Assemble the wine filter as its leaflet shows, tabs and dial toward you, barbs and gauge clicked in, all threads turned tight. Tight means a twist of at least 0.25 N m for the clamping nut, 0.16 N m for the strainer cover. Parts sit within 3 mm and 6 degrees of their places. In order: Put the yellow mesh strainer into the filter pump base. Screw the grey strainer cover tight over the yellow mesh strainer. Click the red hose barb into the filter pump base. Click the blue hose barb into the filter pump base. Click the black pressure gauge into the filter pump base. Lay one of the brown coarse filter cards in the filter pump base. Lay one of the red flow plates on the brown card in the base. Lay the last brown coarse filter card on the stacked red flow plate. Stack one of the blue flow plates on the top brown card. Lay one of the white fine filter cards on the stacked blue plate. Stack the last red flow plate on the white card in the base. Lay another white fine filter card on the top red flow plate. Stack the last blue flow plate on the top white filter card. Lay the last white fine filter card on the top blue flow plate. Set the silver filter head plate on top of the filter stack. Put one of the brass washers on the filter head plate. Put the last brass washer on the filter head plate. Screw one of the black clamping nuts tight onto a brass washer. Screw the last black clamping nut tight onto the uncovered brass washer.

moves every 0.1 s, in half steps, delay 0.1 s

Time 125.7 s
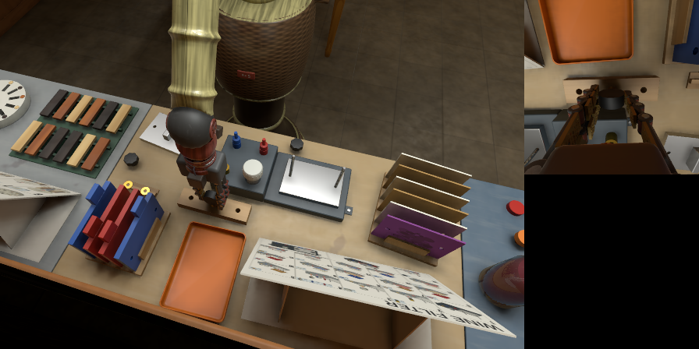C560 R472679340500600500404500526042e485532412

R503426517
R508414533
R517420556502500501500
R523436578
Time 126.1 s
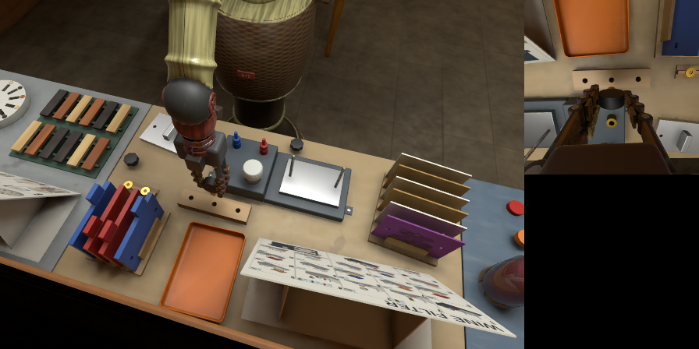C560 R473665344500600499404500526042e486523418

R526454585
R521464574
R513486551
R506512529
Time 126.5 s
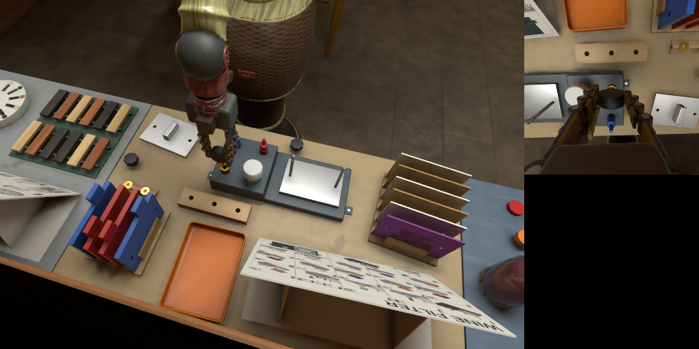C560 R478656359499600499403499526042e490511431

R502528511
R500528503501502498500
R499516502
R498504503500500500500
